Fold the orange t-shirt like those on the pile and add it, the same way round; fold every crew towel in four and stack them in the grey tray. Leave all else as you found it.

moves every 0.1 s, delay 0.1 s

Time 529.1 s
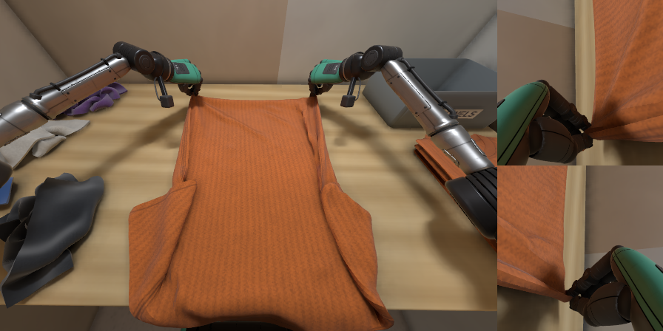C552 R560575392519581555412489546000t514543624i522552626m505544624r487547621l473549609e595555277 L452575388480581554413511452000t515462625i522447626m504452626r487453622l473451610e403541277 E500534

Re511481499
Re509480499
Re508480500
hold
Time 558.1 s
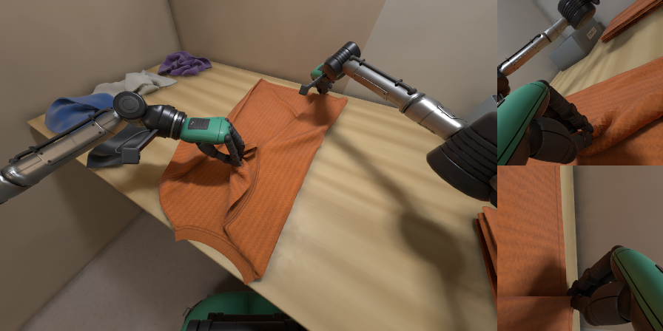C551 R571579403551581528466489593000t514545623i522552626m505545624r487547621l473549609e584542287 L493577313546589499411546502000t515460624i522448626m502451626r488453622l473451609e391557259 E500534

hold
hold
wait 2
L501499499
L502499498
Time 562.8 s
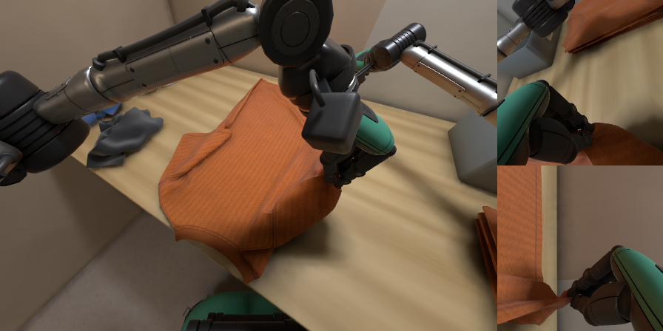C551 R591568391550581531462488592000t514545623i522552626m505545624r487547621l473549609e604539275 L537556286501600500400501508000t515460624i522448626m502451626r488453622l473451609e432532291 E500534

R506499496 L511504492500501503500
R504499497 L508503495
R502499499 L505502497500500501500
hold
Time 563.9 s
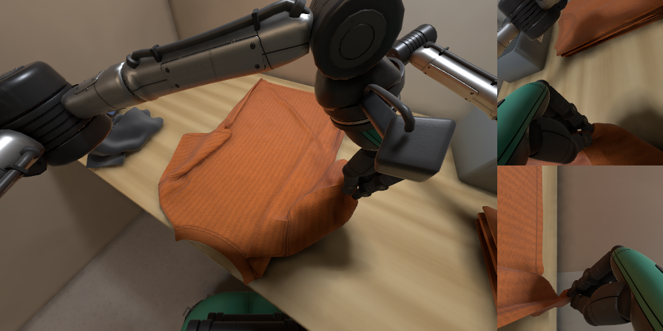C551 R594568390550581531461488591000t514545623i522552626m505545624r487547621l473549609e606539273 L543558283497600500400497509000t515460624i522448626m502451626r488453622l473451609e439530292 E500534

R505500497500499500500 L505500497
R510500494 L510500493
R513500492500499500500 L514501490
R515501491500498500500i495472485 L518502488
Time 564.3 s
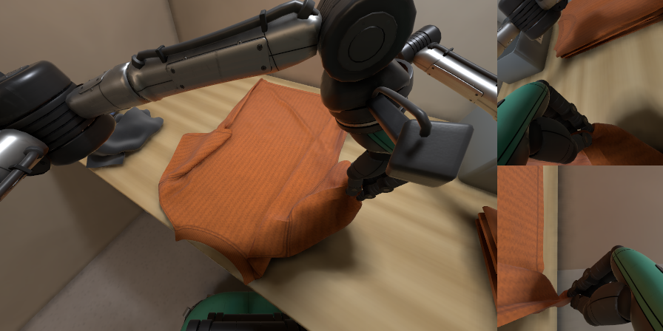C551 R595568389549581532460488591000t514545623i522552626m505545624r487547621l473549609e608540272 L544558282497600500400497509000t515460624i522448626m502451626r488453622l473451609e441530292 E500534

R516503491 L519503488
R516504491 L520503488e520495499
R516505491500499500500 L520505488e519495499
R515506491 L520508487e518496499
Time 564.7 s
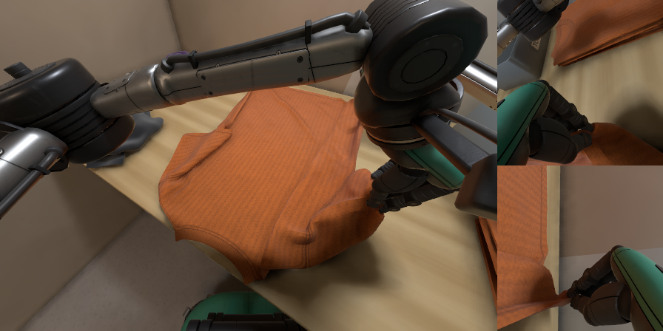C551 R602569386549581533459488590000t514545623i523552626m505545624r487547621l473549609e612540267 L551559277496600500401496509000t515460624i522448626m502451626r488453622l473451609e449529292 E500534

R514509491 L519511487e517494498
R513510493 L518513488e515489497
R511510493 L516513489e513486497
R508509495 L512512491e509489498
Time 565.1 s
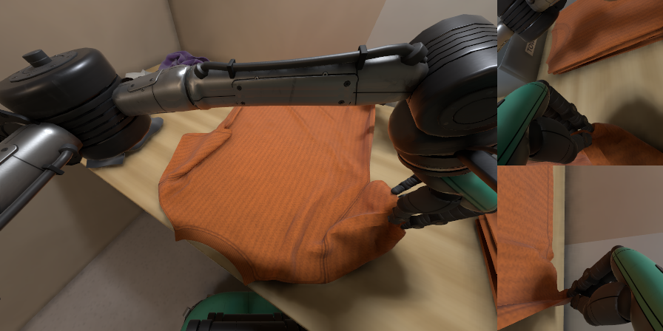C552 R608572382548581533458488590000t514545623i523552626m505545624r487547621l473549609e615540263 L559563272496600500401496509000t515460624i522448626m502451626r488453622l473451609e456526291 E500534

R504506497 L507508494e506491498
R502502499 L503503498
hold
hold
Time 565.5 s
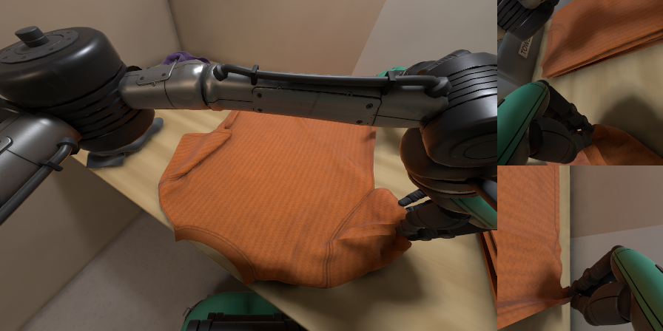C551 R610576381548581533458488590000t514545623i523552626m505545624r487547621l473549609e616541261 L564568269496600500400496509000t515460624i522448626m502451626r488453622l473451609e459522291 E500534

hold
hold
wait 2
R499498500 L499498501e499495500
R499498501 L497497502e497492500
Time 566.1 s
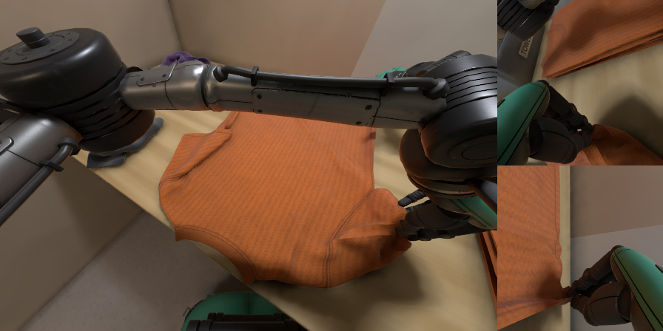C551 R611576381548581533458488590000t514545623i523552626m505545624r487547621l473549609e616541261 L564568269497600500400497509000t515460624i522448626m502451626r488453622l473451609e459523291 E500534

R498497501 L494496503e494493500
R496494502 L491494504
R494492502 L488491506500501499500
R493493503 L485490509
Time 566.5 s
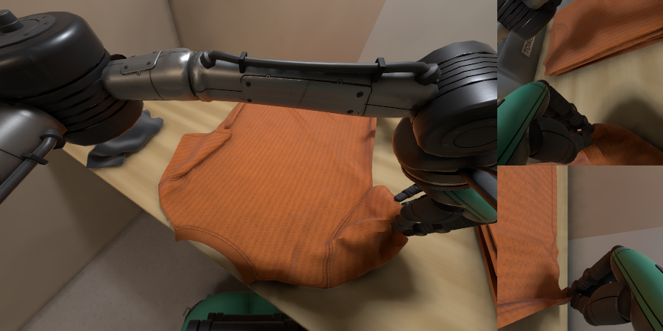C551 R610575381548581533458488590000t514545623i523552626m505545624r487547621l473549609e616541262 L562566271497600500400497509000t515460624i522448626m502451626r488453622l473451609e457520291 E500534

R491492505 L481489512500500499500
R489492507 L478490513500500499500
R487491507 L476490514500500498500
R486492507 L475492514500500498500
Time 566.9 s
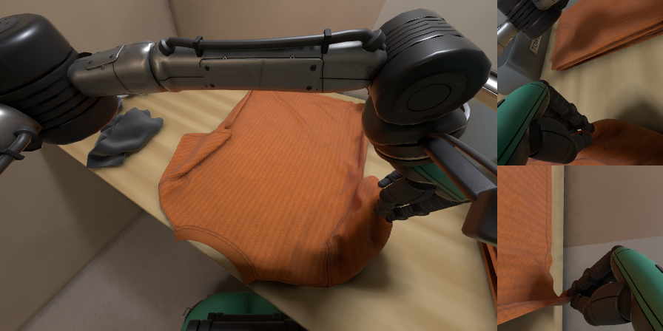C551 R606571383548581533458488590000t514545623i523552626m505545624r487547621l473549609e614540264 L553562276499600500400499510000t515460624i522448626m502451626r488453622l473451609e448521292 E500534

R485493508 L475494515499499498500
R484495509500501500500 L475495516499498497500e469504498
R483496510500502500500e489496513 L474496516500498496500e467505496
R482496510 L473497516500499495500e467507494
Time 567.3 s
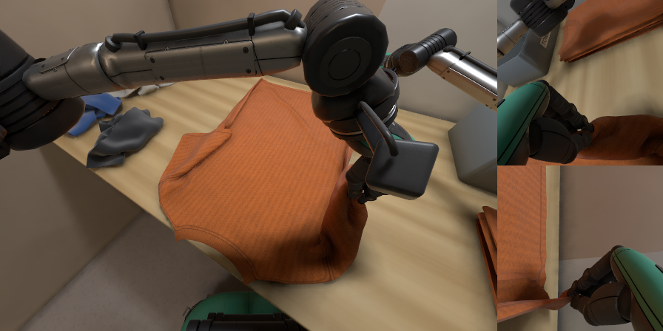C551 R600569386549581533458488590000t514545623i523552626m505545624r487547621l473549609e611540269 L545559281503600500400503508000t515460624i522448626m502451626r488453622l473451609e436522291 E500534

R481495510500502500500 L474497515500499495500e468510493
R482499510 L475499515499498495500e470512492
R482501510500501500500 L476502515499498495500e471513491
R484502510500502500500 L476505515500498495500
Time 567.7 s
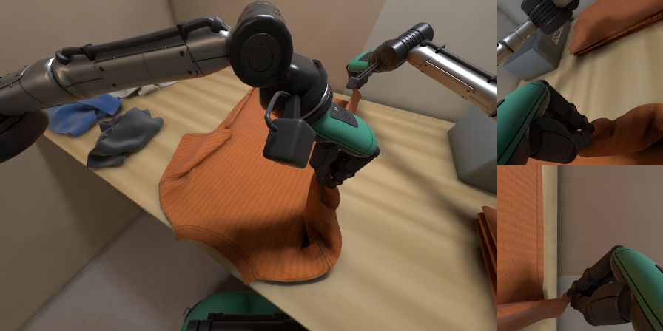C551 R593568391549581531461489591000t514545623i523552626m505545624r487547621l473549609e605539274 L534558287510599500401510506000t515460624i522448626m502451626r488453622l473451609e423527289 E500534

R483504509 L477510513500499494500
R483505509501502500500 L477512514500499494500
R484506509 L477515514499499494500
R484508509500501500500 L477515514499498494500
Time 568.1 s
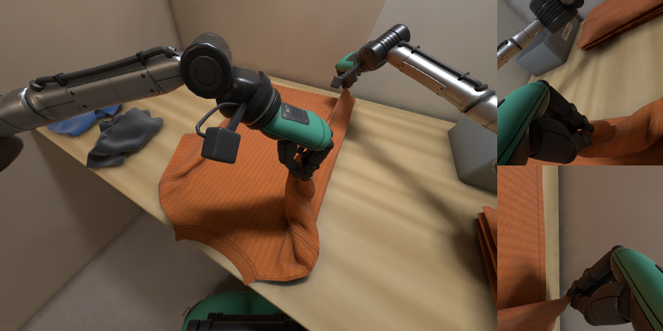C551 R586569394550581530463489592000t514545623i523552626m505545624r487547621l473549609e600539279 L525562293519598500402519504000t515460624i522448626m502451626r488453622l473451609e411533283 E500534

R484508509500501500500 L478516513500499494500
R485509508 L480515512500500494500
R487509507500501500500 L482514510500500495500
R489508506500501500500 L485512509500500496500
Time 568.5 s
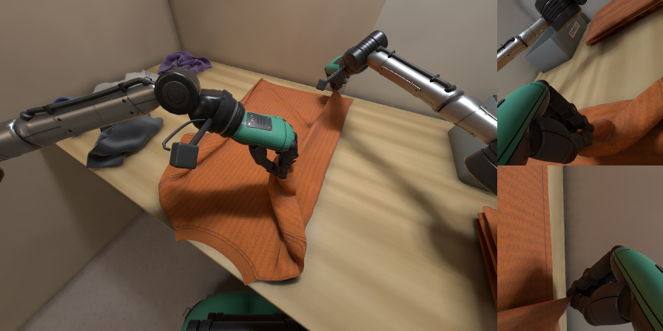C551 R580573398550581529464488593000t514545623i523552626m505545624r487547621l473549609e594541283 L517568299528596499404528503000t515460624i522448626m502451626r488453622l473451609e401541276 E500534

R491507505 L488510507500500497500
R493506503 L490508506500500497500
R495504502 L493506504
R497502501 L496504502500500499500
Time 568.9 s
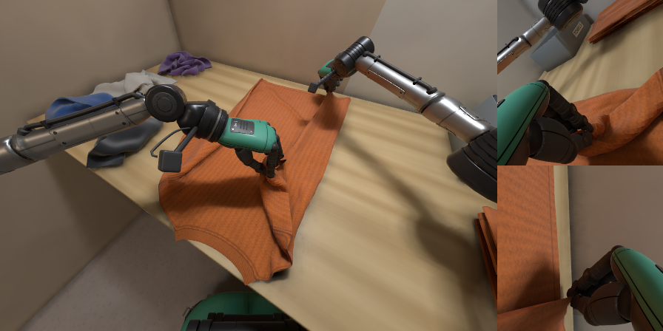C551 R575576400551581529465489593000t514545623i523552626m505545624r487547621l473549609e589542285 L511573302533594499406533503000t515460624i522448626m502451626r488453622l473451609e397545272 E500534

R499501501500501500500
hold
R500499500
hold
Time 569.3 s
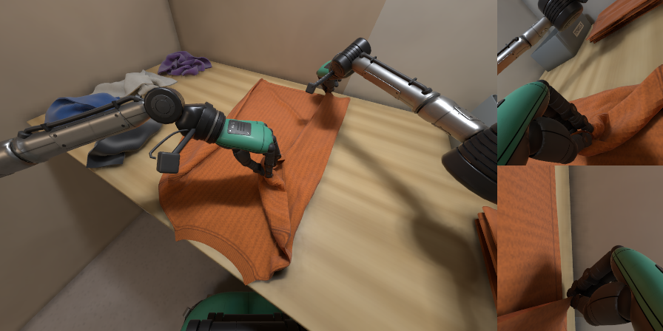C551 R575577401551581528466489593000t514545623i523552626m505545624r487547621l473549609e588542285 L510573302534594499406534503000t515460624i522448626m502451626r488453622l473451609e396546271 E500534

hold
R499501500 L499502500500500499500
R497503501 L498504501e497500498
R495505502 L497506501500500498500e497501497
R495506503 L497507501500500498500
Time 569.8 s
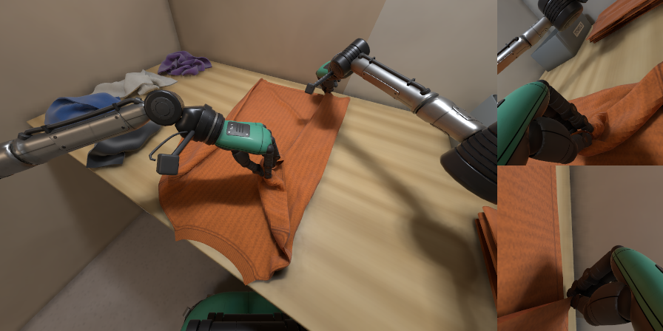C552 R574578401551581528466489593000t514545623i523552626m505545624r487547621l473549609e588542285 L510574303535594499406535503000t515460624i522448626m502451626r488453622l473451609e396546270 E500534

R496505502 L498506501500500498500
R497505501 L498505501500500498500
R498502501
hold
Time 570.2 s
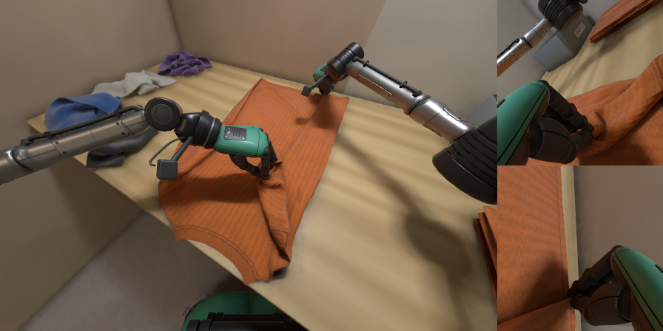C552 R573580402551581528466489593000t514545623i523552626m505545624r487547621l473549609e586543286 L509576303537593499407537503000t515460624i522448626m502451626r488453622l473451609e395547269 E500534

L500500500
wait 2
L498499500
L497499500t505466482i497521490m503508495r499496500l499496501
L495499500t502490495i499501498m502493499r499485501l498487501
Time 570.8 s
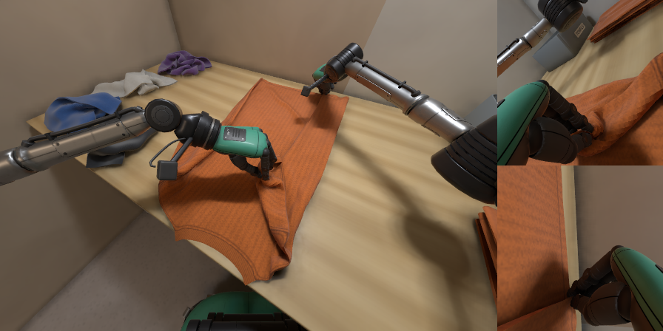C552 R572580402551581528466489593000t514545623i523552626m505545624r487547621l473549609e585543286 L509577303538593499407538503000t515460624i522448626m502451626r488453622l473451609e395548269 E500534

L495500499t500514500i499482499m500477501r499477501l499480501
L494499499t500522501i499480500m500482500r500477500l500478499
L494499500t500526501i499478498m500483499r501486499l501486499
L494498500t500513501i500490500l501492499
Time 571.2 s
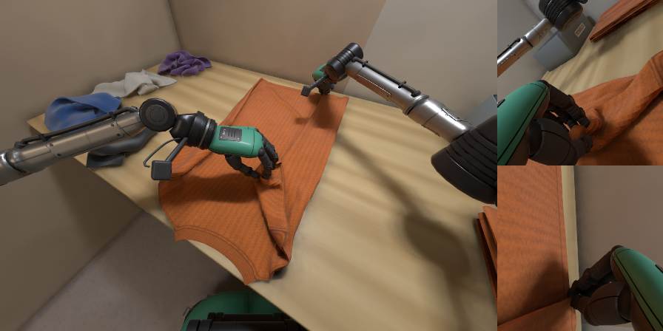C552 R573580402551581528466489593000t514545623i523552626m505545624r487547621l473549609e585543286 L507577303538593499407538502020t515469624i521435626m503433626r487431623l471432610e393548267 E500534

L494498500t500503500i500497500m500496500
L494496500m500499500
L495494500l500499500
L496491500i500501500
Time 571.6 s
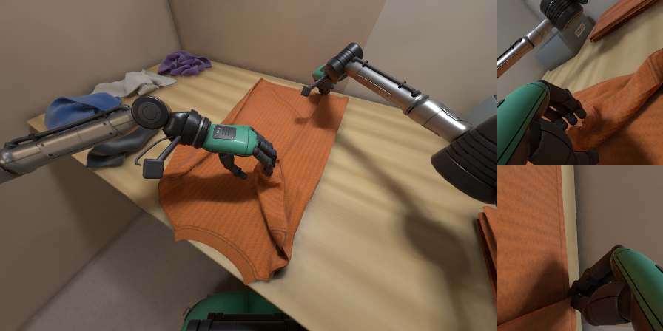C552 R573580402551581528466489593000t514545623i523552626m505545624r487547621l473549609e585543286 L505576303538593499407538502042t515482624i521424626m504425625r488425622l472424609e392547266 E500534

L496488499500500501500
L493482498500500503500
L491476496500500506500
L492474494500500508500
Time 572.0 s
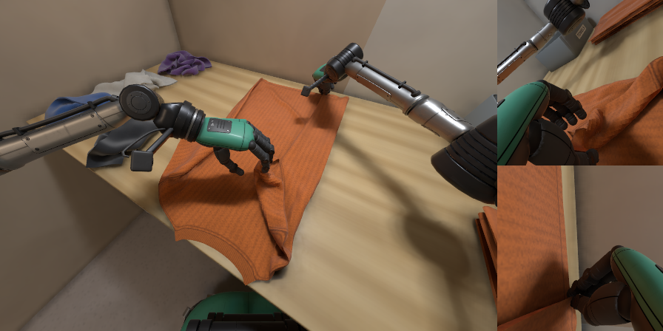C552 R573580402551581528466489593000t514545623i523552626m505545624r487547621l473549609e585543286 L503572303537593499407537503040t515481624i521425626m504425625r488425622l472423609e391545265 E500534

L494477494500500509500e501480505
L497485496500500506500
hold
hold
